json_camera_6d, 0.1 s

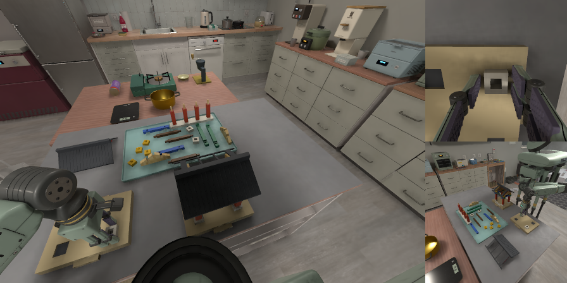R -295 255 433, 0 72 70, 30 66 -68, 41. Base. Camera 1331, 0 -72 -70
{"arm": {"position": [-0.295, 0.255, 0.433], "rotation": [0.953, -0.213, 0.217, 0.304, 0.663, -0.684], "gripper": 0.041}, "base": [0.000, 0.000, 0.000]}

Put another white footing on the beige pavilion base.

{"arm": {"position": [-0.295, 0.254, 0.432], "rotation": [0.953, -0.213, 0.217, 0.304, 0.663, -0.684], "gripper": 0.041}, "base": [0.000, 0.000, 0.000]}
